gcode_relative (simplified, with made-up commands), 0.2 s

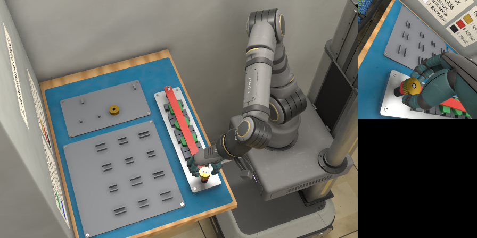R 366 146 881, -1 -1 -100, 92 -40 -1, 30, tips 11 17 105, 21 60 105, 5 60 105. Base. Camera 614 655 1980, -18 -52 -83, -94 33 0

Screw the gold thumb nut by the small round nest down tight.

G91 G1 X0.4 Y-1.1 Z0.7 A-0.1 B0.1 C23.9 S30.6
M100 (index) -1.0 0.4 0.0
M100 (middle) 0.0 1.3 0.0
